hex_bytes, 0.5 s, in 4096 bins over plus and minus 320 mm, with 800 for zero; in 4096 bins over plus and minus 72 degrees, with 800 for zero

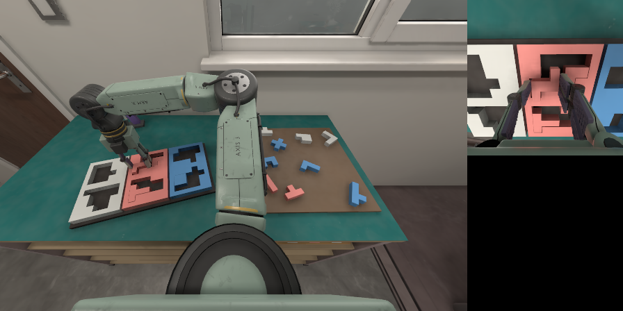R -352 462 351, 0 100 -2, 96 0 26, 50. Base. Head 0 50. Camera 517, 0 77 64, 100 0 0

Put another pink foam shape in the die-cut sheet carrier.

7FC80380C8038147FF651800800800800800
